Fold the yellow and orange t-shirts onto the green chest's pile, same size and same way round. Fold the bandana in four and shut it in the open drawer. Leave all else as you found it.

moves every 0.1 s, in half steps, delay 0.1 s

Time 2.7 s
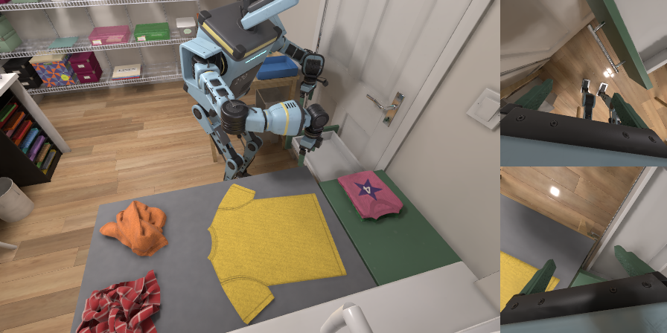C546 R561680435499600500559500581110e485619426 L581682551500600501442501419110e592649624

hold
R490480507497500497500
R477448517493500490500
R469424523490500484500
R463420526489500483500
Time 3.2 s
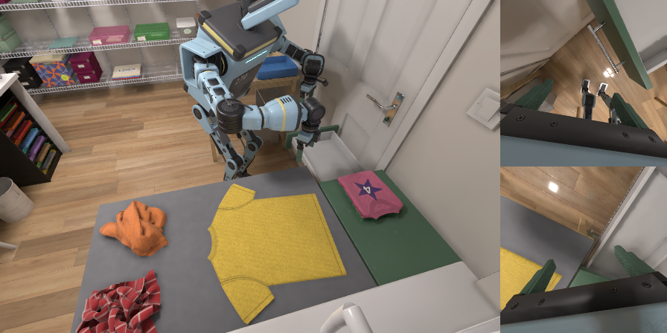C546 R557670438506600496559500581110e479615422 L581682551500600501442501419110e592649624

R463420526489500483500
R465422524489500486500
R465420524489500486500
R466420526490500484500
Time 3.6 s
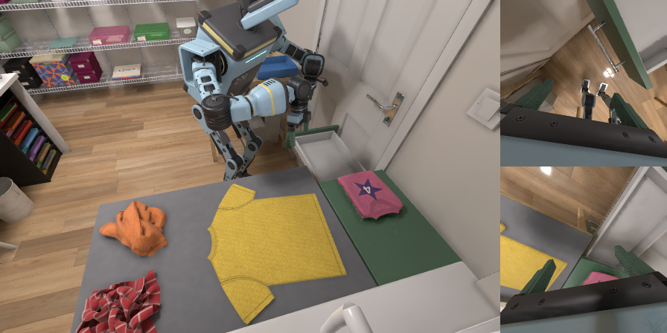C546 R550655443516598488559501581110e472610420 L581682551500600501442501419110e592649624

R466420526490500484500
R465422524489498486500
R473442519493498490500e477468497
R489474509
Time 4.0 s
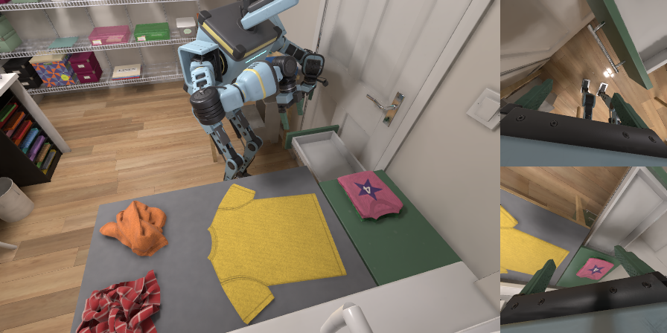C546 R543638448527594480558500582110e465603418 L581682552500600501442501419110e592649624

R499496501
hold
hold
B501499497
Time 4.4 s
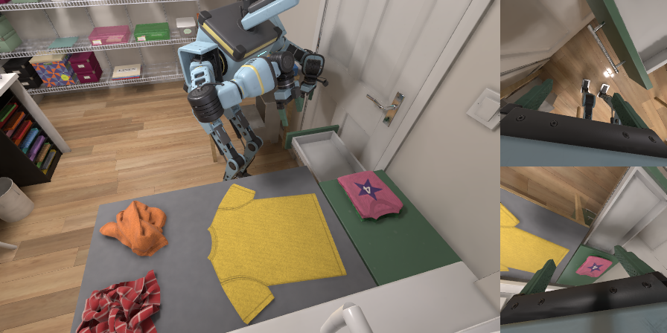C546 R543637448528594480558500582110e464601418 L581682551500600501442501419110e592650624

B502496488
B504491475
B507487463
B509483452
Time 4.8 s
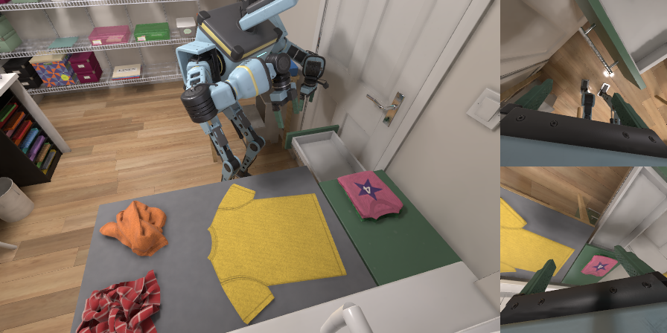C546 R537637443527594479562500579110e458601417 L580682544500600501438501422110e594650618

B511479442
B512476435
B512474429
B513473424
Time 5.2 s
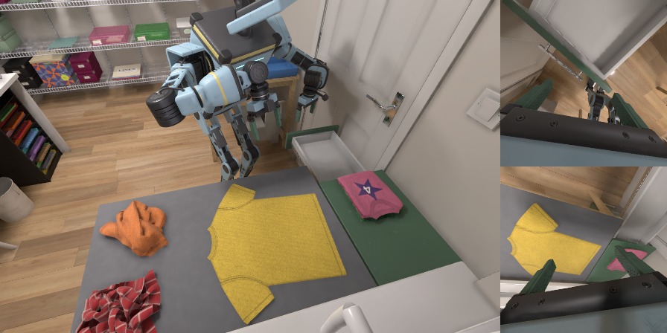C546 R508637420522594474577500564110e424601411 L572682510501600501423501436110e601650577

B513473422
B513473423
B513473426
B512475430
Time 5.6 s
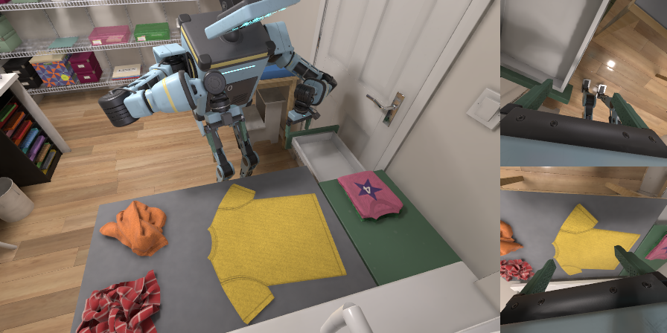C546 R477637405516594470588500547110e397601412 L557682480501600501412501453110e600650544

B511477435
B510480444
B509483453
B507487464
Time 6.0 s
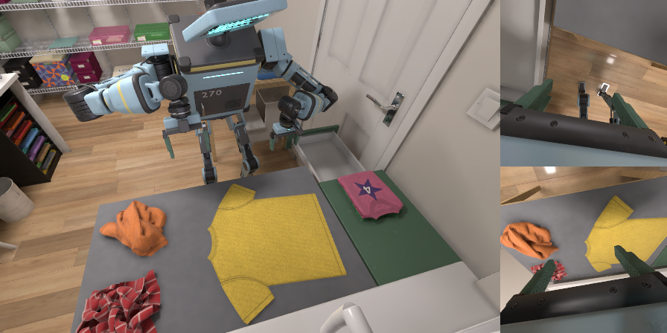C546 R445637396511594468595500530110e367601419 L538682455501600501405501470110e592650509

B504492476
B502496488
hold
hold
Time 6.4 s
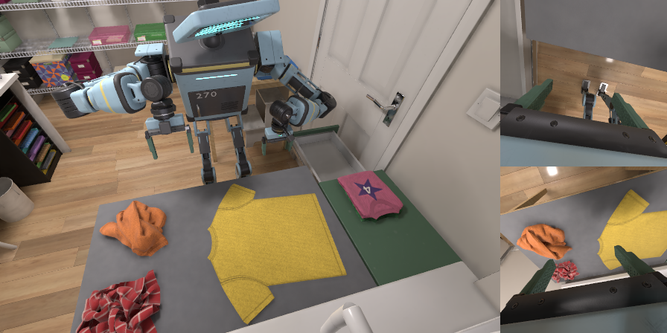C546 R435637395509594467597500524110e355601423 L531682448501600500403501476110e586650495

hold
hold
hold
B504502500
B514506500
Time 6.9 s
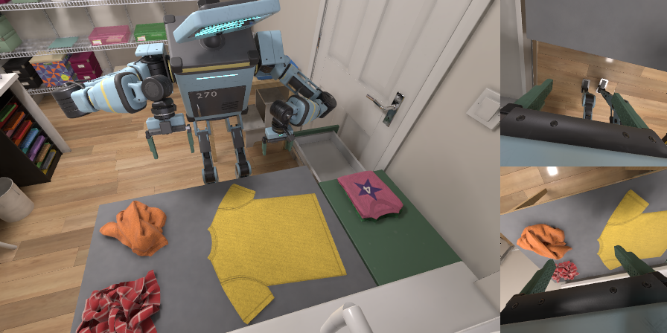C546 R435637395509594467597500524110e356601423 L531682448501600500403501476110e587650495

B528511499
B540517499
B549521498
B555523498
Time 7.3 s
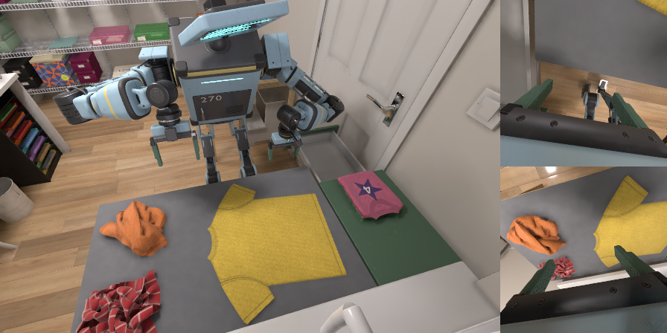C546 R443637384509594467597500524110e362601414 L539682437501600500403501476110e593650486

B557523498
B556523499
B551521499
B543518499
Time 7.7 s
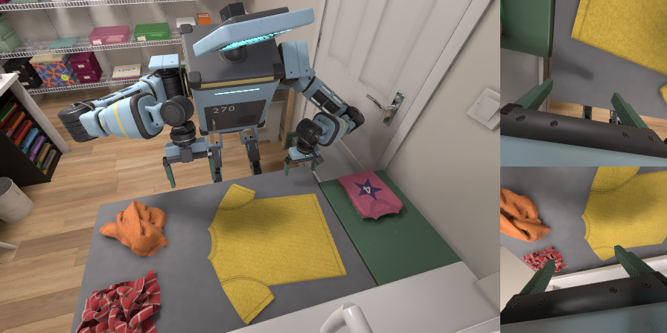C546 R458637362508594467597500524110e377601394 L555683415501600500403501477110e608650465

B533514499
B520508499
hold
hold
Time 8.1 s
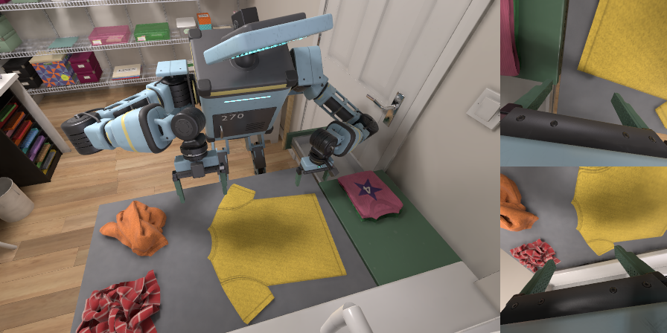C546 R466637351508594467597500523110e386601380 L563683403501600501403501477110e618650450

hold
hold
hold
hold
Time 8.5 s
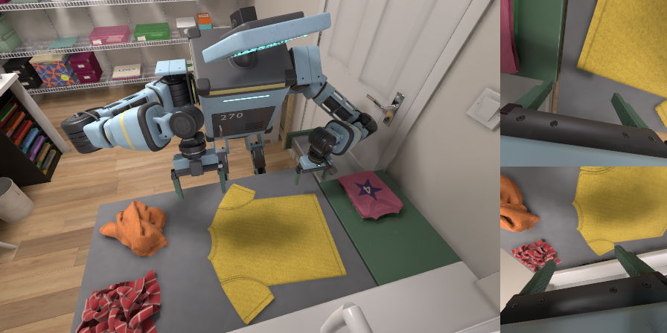C546 R465637352508594467597500523110e386601381 L562682404501600500403501477110e618650451

hold
R500504506500500500492 L500500500500500500492
R511528525504502501500 L500506494500502500500
R520552548510504501487 L499510490500504500491e503492494
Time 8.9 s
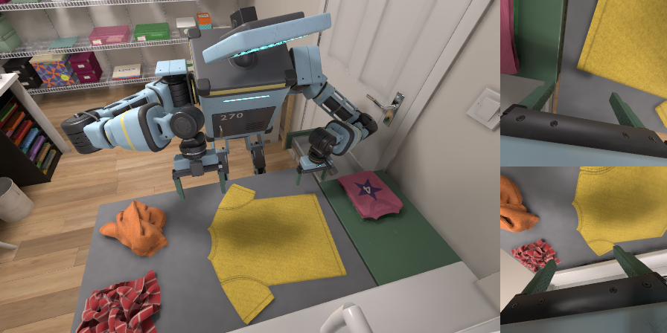C546 R466639354508594468597500523102e386601380 L562683404501600500403501478102e618650451

R524564561513504501500 L499512490e506486494
R523566562513502501492 L500510489500502500491e506488494
R523566562511502503500 L500512489500504500500e503490494
R524566564511504503491 L499512490500504500492e503492494
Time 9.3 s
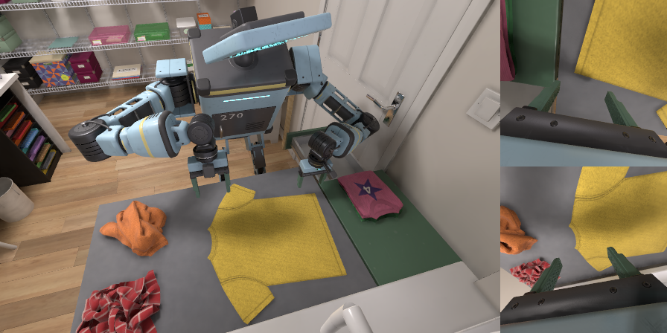C546 R470651365506597475598499521085e390605378 L562685402501600500402501480084e618648450

R526564562511504500500 L500512489499504501500e501496496
R523566562513504501492 L500512489499504501491
R523564562511504503500 L499512490500504500500
R524564561511504503491 L497510489500504500492
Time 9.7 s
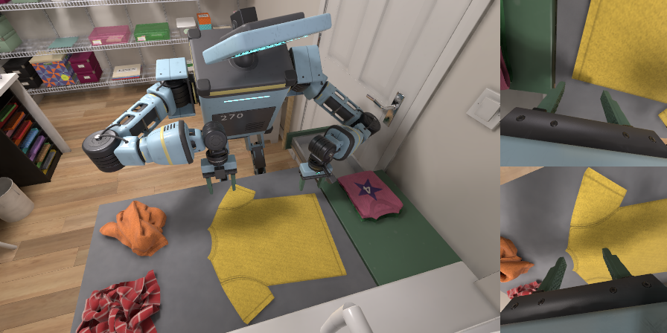C546 R476667381503599484599500517068e399615374 L562688399501600500401501483067e618647448

R524564561513502501500 L500512489
R523564562513504501492 L500512489500504500491
R524564564511504500500 L499512490500504500500
R526566562511504500491 L497512489499504501492
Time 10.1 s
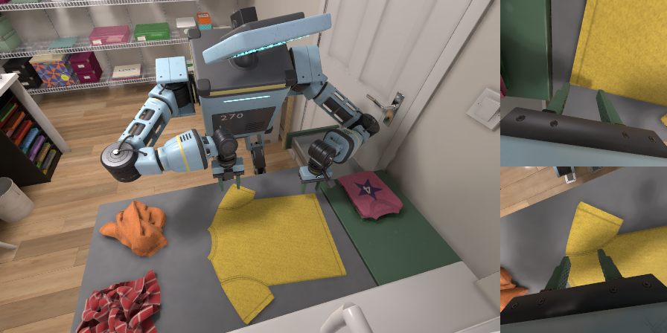C546 R480679392501600492599500515051e405623373 L561690397500600500401501485050e617648448

R526564562513504501500 L499512490
R522560558511504503500e540544505 L499510490500504500500
R513536535 L500506494
R504512513 L500502497
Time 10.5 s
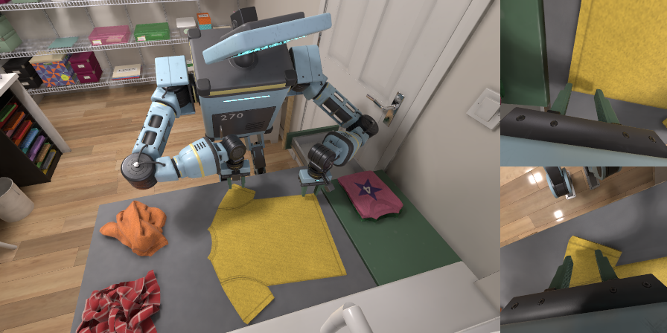C546 R485692405500600500599501512042e414634374 L561692395500600500401500488042e616649447

hold
hold
R499518499 L500518500
R499532499 L499534499
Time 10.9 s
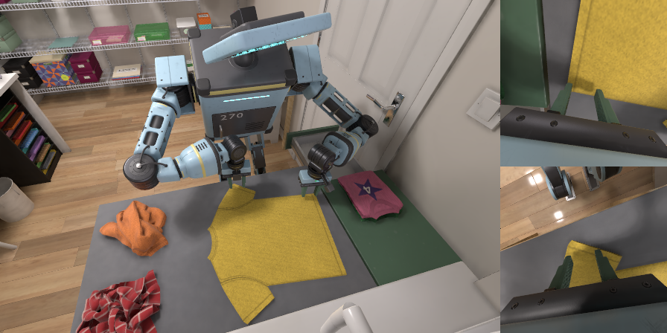C546 R485693406500600499599500512042e415635374 L561693394500600500401500488042e616649447

R497526500 L497528500
hold
hold
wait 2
R499502499
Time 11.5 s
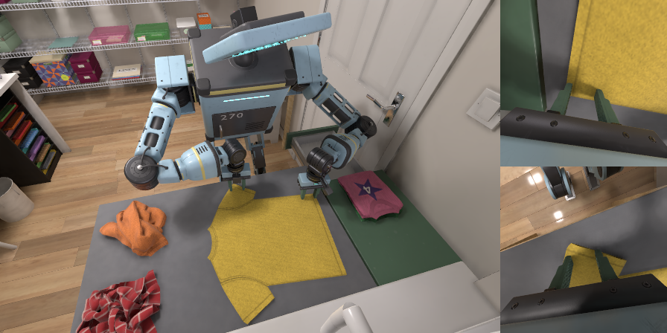C546 R485697406500600499599500512042e414637375 L561697395501600500401501488042e616650447

hold
R500504500
hold
R500504500
hold
R499506499
hold
R500504500500500500493 L499506499501500501492
L497506500
R500506500501500501490 L494506500500500503494
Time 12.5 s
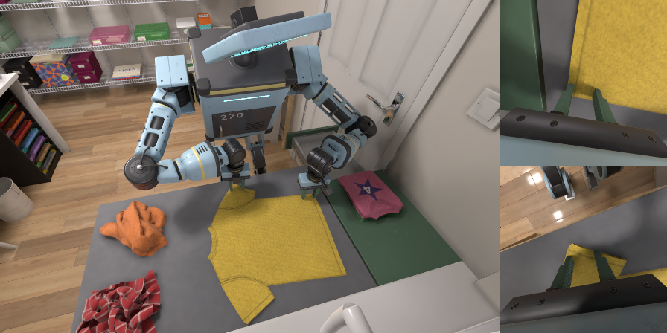C546 R485697406500600499599500512035e414637375 L561697394501600500401501488035e616650447

R499506499501500501495 L494504500
R499504499500500500497 L494504500500500500495
L492506500
R500506500500500500493 L492506500501500501494
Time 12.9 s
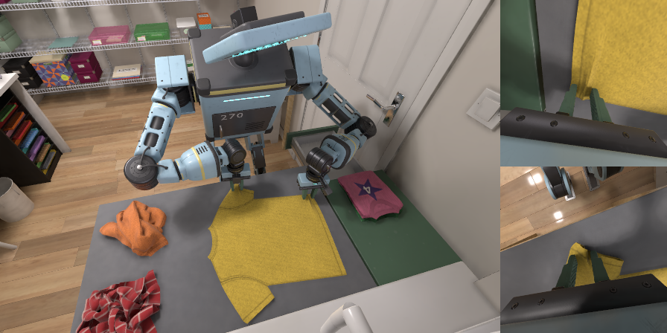C546 R485697406500600500599500512026e414637375 L560697394501600500401501488025e615651447

L492504500
R499504499500500500495 L494504500500500503494
L494506500
R499506499501500501495 L494506500500500500495
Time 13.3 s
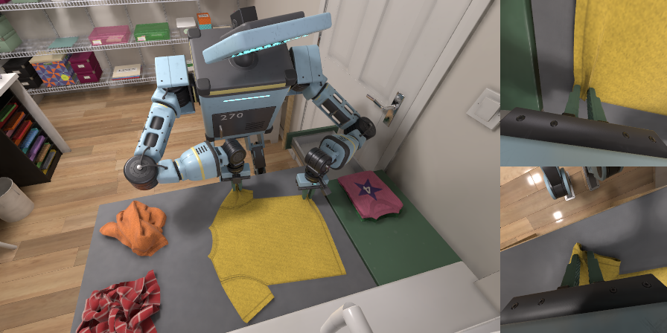C546 R485697406501600500599499512015e414637375 L559697394500600499401500488014e615651447

L493506501
R500504500500500500496 L493506501501500501497
L492506500
R497506500
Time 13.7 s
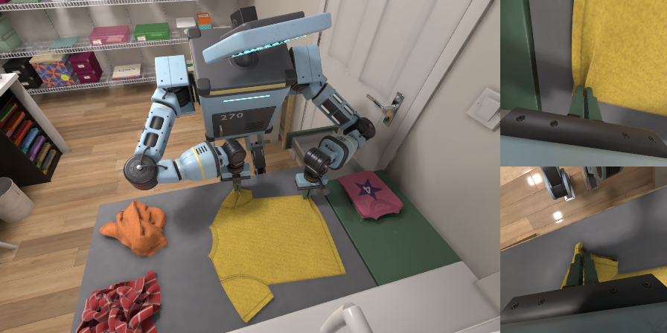C546 R485697406501600500599499512004e414637375 L558697394501600500401501487005e614651446

L493504501
L492504500
L494506500
hold
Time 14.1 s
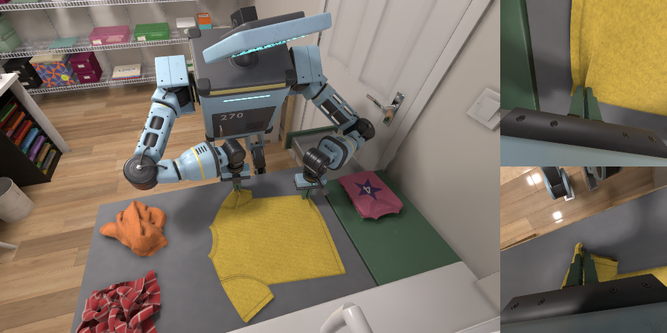C546 R485697406501600500599499512004e414637375 L557697394500600500401500487005e614652445

hold
R500482497503500503500 L499494499504502501500
R499458493507500504500 L497484497508502503500
R501446487508500503500 L500478494510500501500
R503446483508500503500 L501476493510500501500e500480477
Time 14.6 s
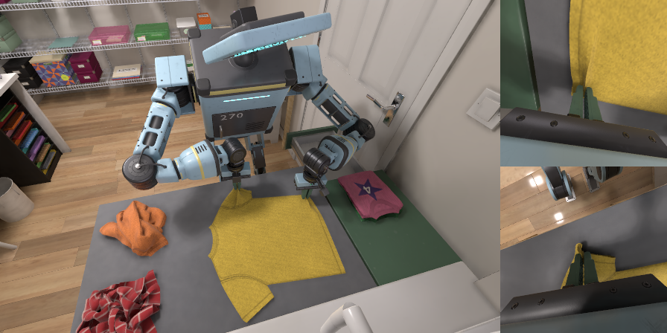C546 R485693405500600502599500512004e414635374 L557695394500600503401500488005e613651444

R504448476508500503500 L503476489510500501500e503474475
R504452470507500501500 L503478486510500501500e500474475
R504458465507500501500 L501480484508500500500e497478475
R504462462507500501500 L501480482507500501500e496478476
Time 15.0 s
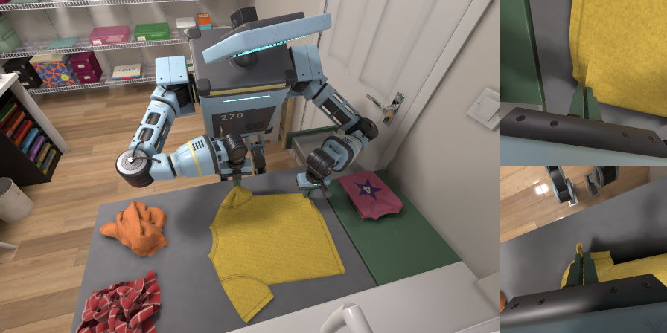C546 R486682400498600508599501512004e413628372 L558691391499600510401500488005e613647439

R505466458507500501500 L503484480507500501500e496480476
R505468455507500501500 L504486479508500500500e494476475
R505472452507500501500 L503488480508500500500e493480476
R505476449507500501500 L501486476507500501500e491480477
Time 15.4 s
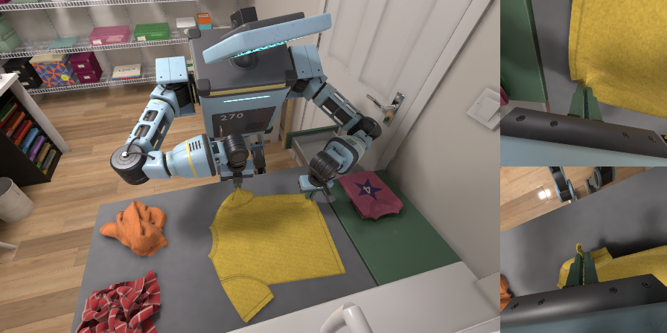C546 R487674391497599514599501512004e412623371 L558687387498599516401500488005e612642434

R505482449507500501500 L501492479507500501500e491482477
R507484448506500500500 L501492476507500501500e491480477
R507490445506500500500 L503496475507500501500e489482477
R505492449506500500500 L504494476507500501500e487484479
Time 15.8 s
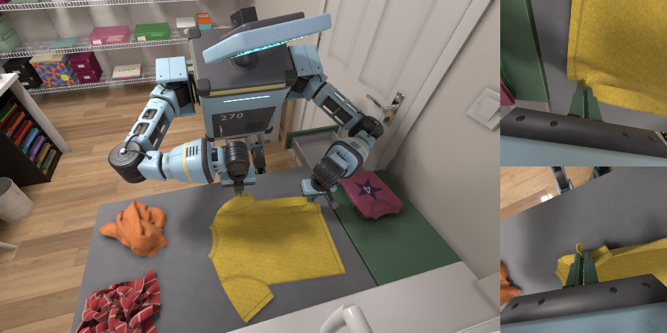C546 R488670380497598519599501512004e413620371 L559685382497598521401500488005e610638429

R503496469 L503498486e493490487
hold
hold
R500500500
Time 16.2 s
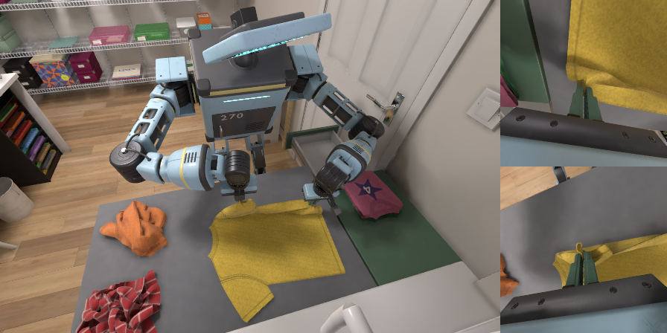C546 R489669373497598522599501512004e414619370 L559684379496597525401499488005e608635426

hold
hold
hold
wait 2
R504498476504500501500 L503498489504500499500
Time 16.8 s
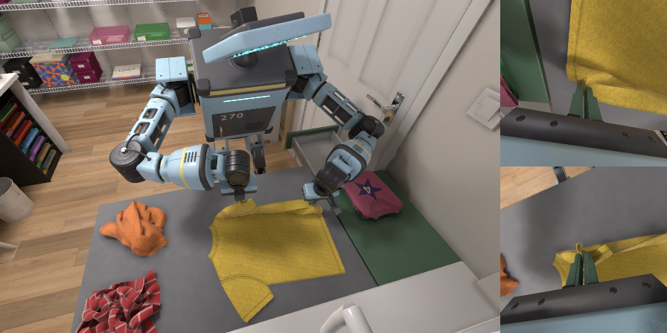C546 R489669373497598522599501512004e414619370 L559684379496597524401499488005e609635426

R507498453507500501500 L506496477507500499500e489482480
R508500443507500501500 L504498473507500499500e486478477
R507506445506500500500 L503500475506500500500e484482479
R505512446506500500500 L503504477507500501500e483486480
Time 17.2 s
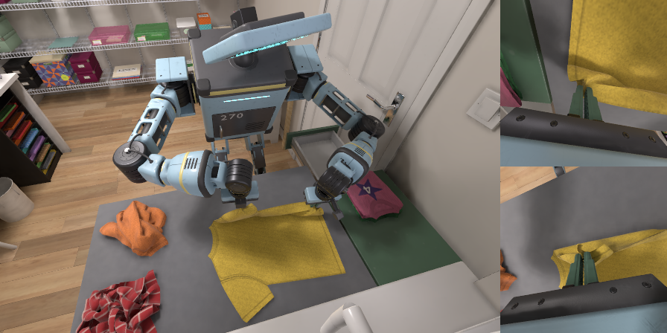C546 R490669365496597525599501512004e418619370 L560684375497596528401501488005e606633422

R504518448507500501500 L504508476507500501500e482488479
R505520449507500501500 L504510476507500501500e480488477
R507524450506500500500 L503510477508500500500e477490477
R507530453506500500500 L503512477508500500500e473494479
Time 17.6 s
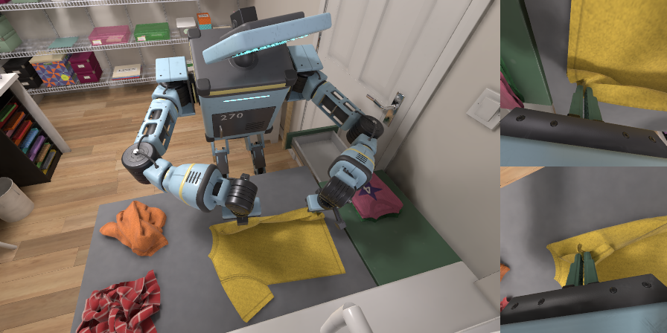C546 R492672352496595531599501512004e426620369 L561685370496594534401500488005e601629416

R507534456507500501500 L501514479507500501500
R504538459507500501500 L503516480507500501500
R504544465507500501500 L504520484508500500500
R504548470507500501500 L501520487508500500500
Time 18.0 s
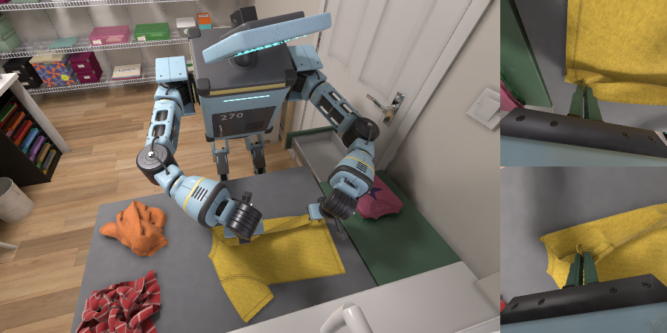C546 R493679344495593536599501512004e433622370 L561688366495592539401500488005e596630413

R504550476507500501500 L500522489508500500500
R501554482507500501500 L501524493508500500500
R500550489507500501500 L501522496508500500500
R500532494 L500514497
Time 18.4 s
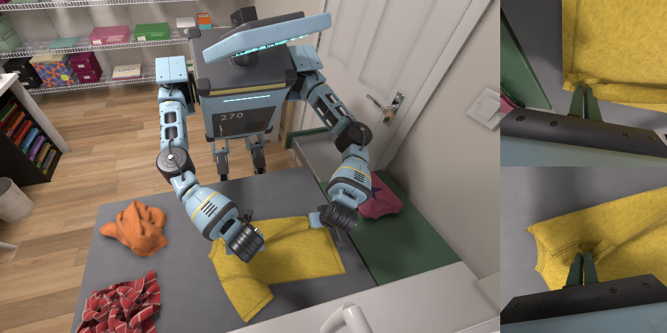C546 R493690338494591541599501512004e446626372 L561693364495589546401501488005e590632410

hold
hold
R500500500
R500496500 L500500500
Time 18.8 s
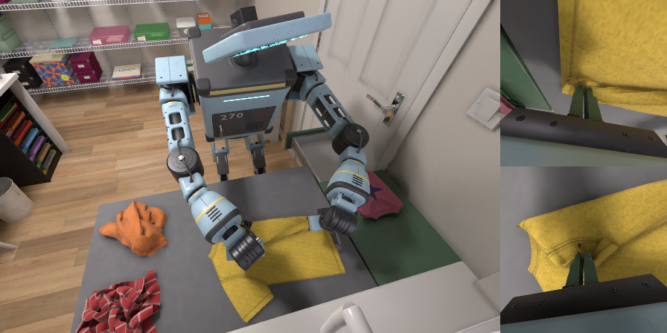C546 R493693338494590543599501512004e450628374 L561694363495588547401501488005e587632409

R497476508499500499500 L501492504497500500500
R493450518496500499500 L501484510494500500500
R490440527493500499500 L501480516493500501500
R493442533493500499500 L501482516492500500500
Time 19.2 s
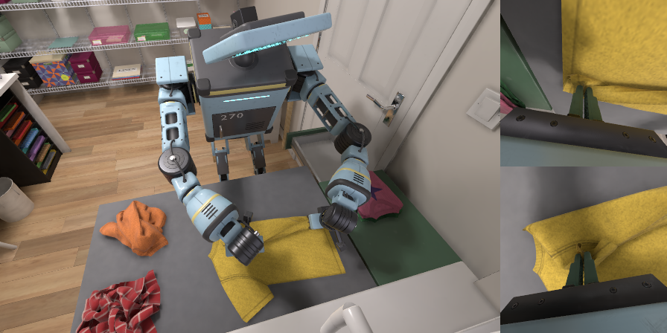C546 R493688339494591541599501512004e443626371 L562693364495589546401501488005e590632411

R492448537492500497500 L502484518492500500500
R492450542492500497500 L500484520492500500500
R492456548492500497500 L499484518492500500500
R493460552492500500500 L499486518492500500500
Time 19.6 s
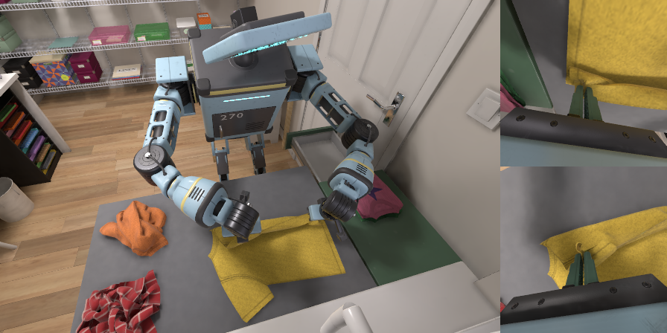C546 R491676349496594535599500512004e425621370 L562688369495592539401500488005e599631416

R493466555492500500500 L499488521492500500500
R495472557490500499500 L497490523490500499500
R495480559490500499500 L496492524490500499500
R493488561490500499500 L496496524490500499500
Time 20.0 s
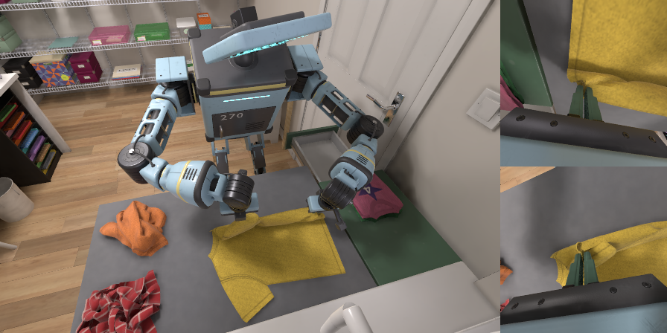C546 R490669359497596528599500512004e419620370 L561686372496594533401500488005e604630419

R493500561490500499500 L499500527490500499500e527498524
R493512561490500499500 L497504528489500500500e528496525
R492522559490500499500 L496508530487500499500
R493526558490500499500 L496510530487500499500
